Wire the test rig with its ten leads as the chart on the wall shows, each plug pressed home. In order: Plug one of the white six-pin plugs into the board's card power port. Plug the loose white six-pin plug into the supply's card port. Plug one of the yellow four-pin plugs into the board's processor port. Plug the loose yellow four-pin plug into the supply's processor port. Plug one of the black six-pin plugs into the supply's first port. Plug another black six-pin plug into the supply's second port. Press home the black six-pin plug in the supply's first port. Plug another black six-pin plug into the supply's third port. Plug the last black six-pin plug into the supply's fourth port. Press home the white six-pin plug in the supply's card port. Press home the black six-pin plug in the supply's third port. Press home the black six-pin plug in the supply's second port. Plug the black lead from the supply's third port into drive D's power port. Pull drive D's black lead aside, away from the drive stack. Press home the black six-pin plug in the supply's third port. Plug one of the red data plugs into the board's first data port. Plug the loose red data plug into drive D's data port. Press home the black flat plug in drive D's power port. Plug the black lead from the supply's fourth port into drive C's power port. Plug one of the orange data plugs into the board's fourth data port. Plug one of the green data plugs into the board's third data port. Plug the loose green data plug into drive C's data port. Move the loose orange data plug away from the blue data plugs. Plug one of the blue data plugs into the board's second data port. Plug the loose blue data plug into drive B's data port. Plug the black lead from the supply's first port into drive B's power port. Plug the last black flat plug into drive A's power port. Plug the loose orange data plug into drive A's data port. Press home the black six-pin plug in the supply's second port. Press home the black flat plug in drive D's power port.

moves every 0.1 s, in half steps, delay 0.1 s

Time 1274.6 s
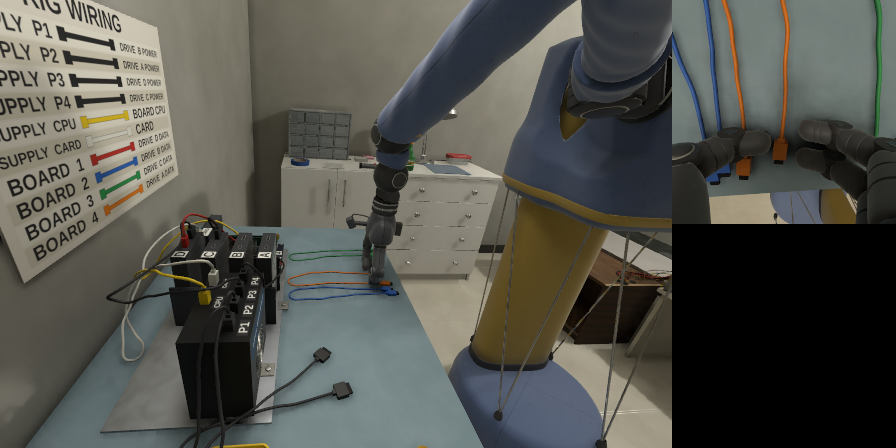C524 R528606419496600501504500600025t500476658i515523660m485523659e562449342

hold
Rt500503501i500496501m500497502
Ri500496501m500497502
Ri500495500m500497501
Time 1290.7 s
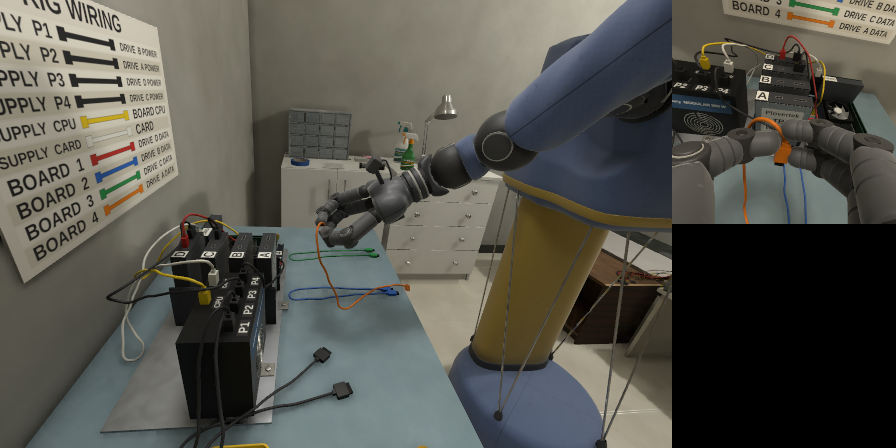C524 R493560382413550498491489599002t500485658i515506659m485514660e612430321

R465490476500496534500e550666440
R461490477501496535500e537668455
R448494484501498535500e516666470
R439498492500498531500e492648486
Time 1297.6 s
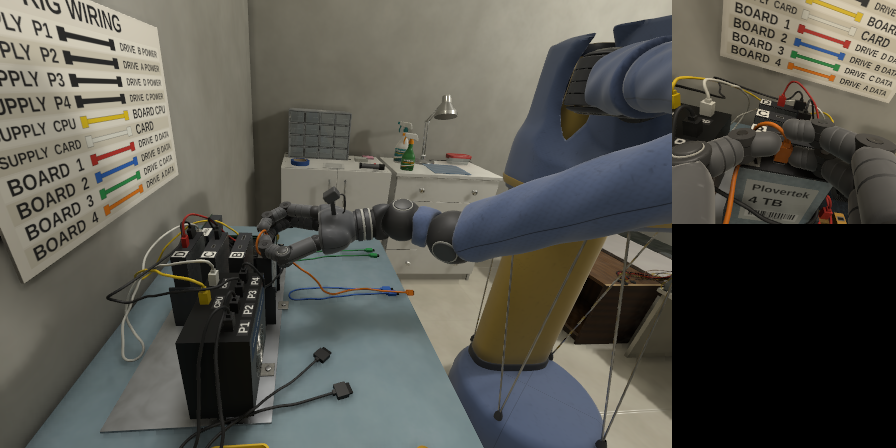C524 R466564379402518497493479597005t500485657i515509659m485515660e613488309

Rt500487503i500516501m500511500
Rt500493500i500508500m500506500
Rt500498499i500502500m500502500
R506494503
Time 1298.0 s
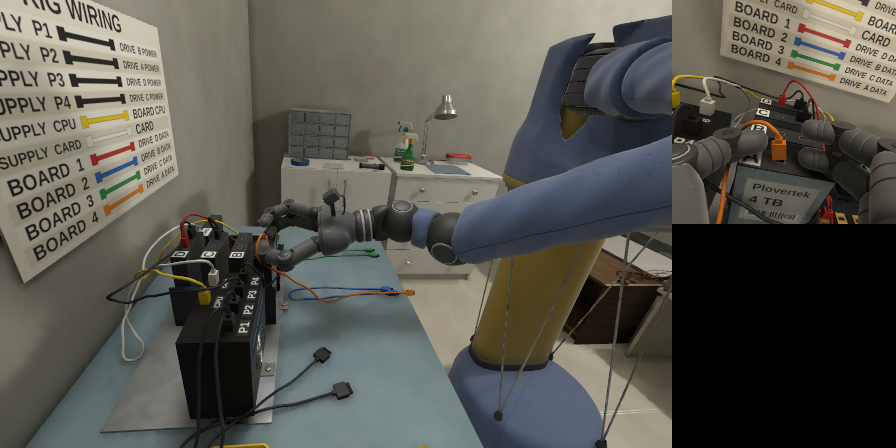C524 R466564379402518497493479597032t500472659i515526660m485526660e613488309

R514494503t500501500e503502497
R524492502e510498496
R534484503e518492493
R540474503e526486492
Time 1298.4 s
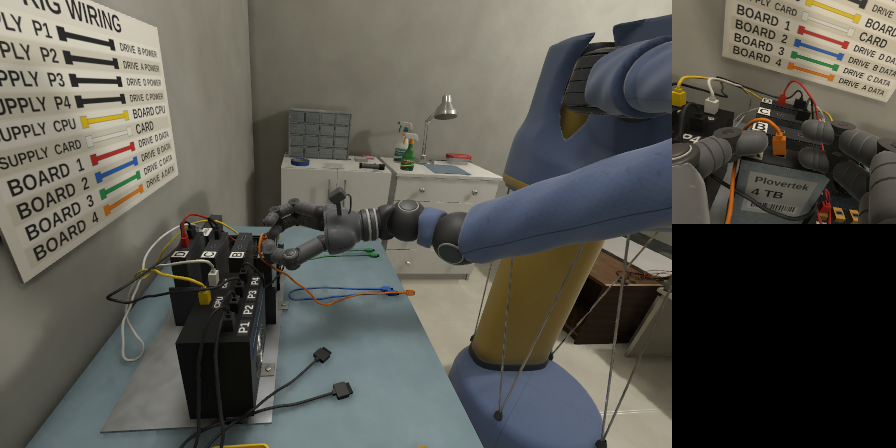C524 R470563379402518497493479597031t500473659i515526660m485526660e615488308

R544460505e531472492
R544450505e530464493
R530468505e520476497
Re506492500
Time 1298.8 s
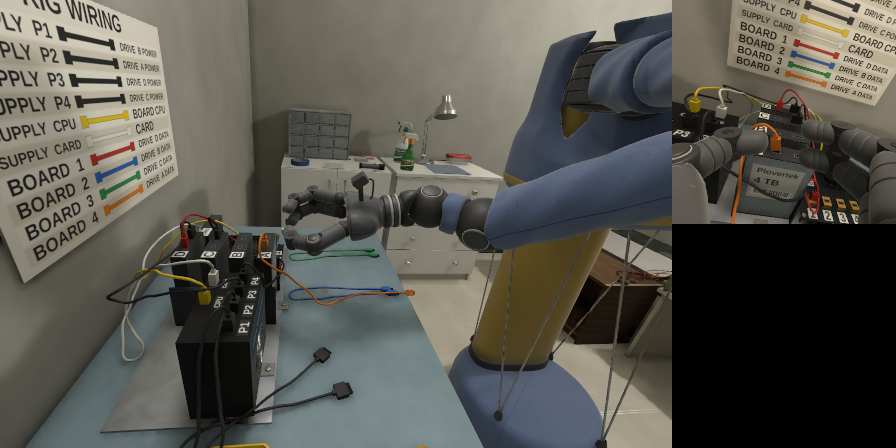C524 R478554379402518497493479597030t500473659i515526660m485526660e622482307

hold
R500494500
hold
Rt500493507i500507507m500507507
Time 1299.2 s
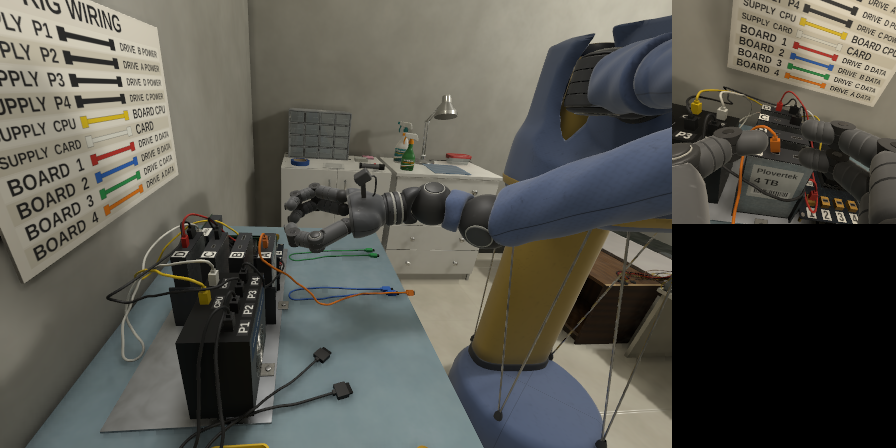C524 R479555379402518497493478597030t500473659i515526660m485526660e623480307

Rt500474518i500527518m500527518
Rt500456519i500549518m500549518
Rt500450510i500553509m500553509
Ri500536500
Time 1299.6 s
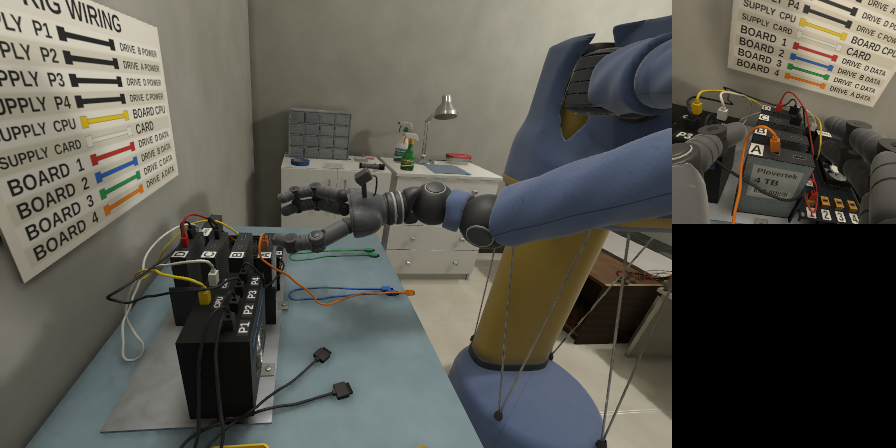C524 R479554379402518497493479597104t500438679i515564680m485564680e623480306

Rt500479497i500517498m500517498
hold
hold
R500490497499514493500t500503500i500496500m500496500e523462497
